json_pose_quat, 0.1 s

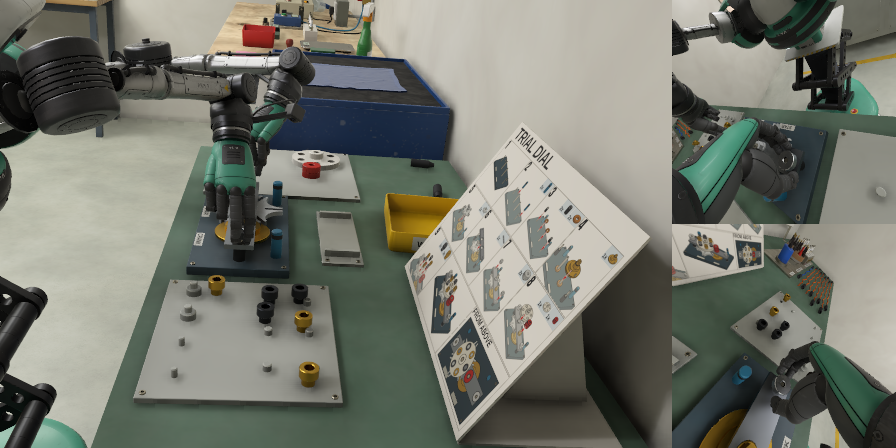R 547 -83 58, 0 0 -100, 8 -100 0, 32, tips 14 23 124, 24 70 125, 6 70 125, -10 42 58, -22 41 53. L 551 175 63, 0 1 -100, 69 72 1, 33, tips 16 -23 124, 24 -71 126, 6 -72 125, -10 -42 57, -22 -41 52. Base. Camera 575 -1062 505, 11 91 -40, 99 -9 9
{"right": {"position": [0.547, -0.083, 0.058], "rotation": [0.001, -0.999, -0.038, -0.002], "gripper": 0.032, "thumb": [0.014, 0.023, 0.124], "index": [0.024, 0.070, 0.125], "middle": [0.006, 0.070, 0.125], "ring": [-0.010, 0.042, 0.058], "little": [-0.022, 0.041, 0.053]}, "left": {"position": [0.551, 0.175, 0.063], "rotation": [0.002, -0.371, -0.929, -0.004], "gripper": 0.033, "thumb": [0.016, -0.023, 0.124], "index": [0.024, -0.071, 0.126], "middle": [0.006, -0.072, 0.125], "ring": [-0.010, -0.042, 0.057], "little": [-0.022, -0.041, 0.052]}, "base": [0.000, 0.000, 0.000]}

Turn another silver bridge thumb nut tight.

{"right": {"position": [0.546, -0.084, 0.060], "rotation": [0.004, -0.967, -0.253, -0.005], "gripper": 0.033, "ring": [-0.010, 0.040, 0.064], "little": [-0.021, 0.040, 0.057]}, "left": {"position": [0.549, 0.172, 0.062], "rotation": [0.001, -0.159, -0.987, 0.001], "thumb": [0.015, -0.023, 0.124], "index": [0.024, -0.071, 0.125], "middle": [0.006, -0.071, 0.125], "ring": [-0.010, -0.041, 0.061], "little": [-0.022, -0.040, 0.056]}}
